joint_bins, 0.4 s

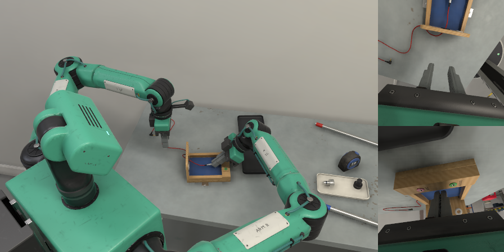R joints 79 15 -91 73 -57 75 -84, 570 69 38, -47 50 -73, -72 -69 -1, 2. L joints 95 50 -86 126 -83 95 -150, 450 194 161, -1 0 -100, -72 -70 1, 30. Torso joints 556. Base. Camera -95 -530 1047, 50 54 -68, 71 -71 -5

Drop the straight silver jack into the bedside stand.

131 127 122 127 126 125 127 1 129 130 129 130 129 129 128 70 130 128 128 128
